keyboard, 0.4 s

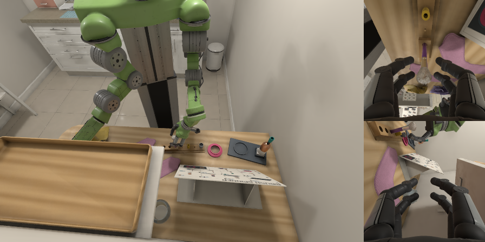R -310 733 296, 99 9 -14, 6 -99 -14, 25, tips 18 -21 146, 18 21 147, -18 21 147, -18 -21 146. L -63 787 448, -43 90 0, 1 0 -100, 43, tips 18 30 146, 18 -29 146, -18 -29 146, -18 29 146. Base. Camera 1706, -2 81 59, 100 3 0

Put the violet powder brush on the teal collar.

R> x1 L> a12 f24 w1 x3 index 0 -1 0 middle 0 -1 0 ring 0 0 1
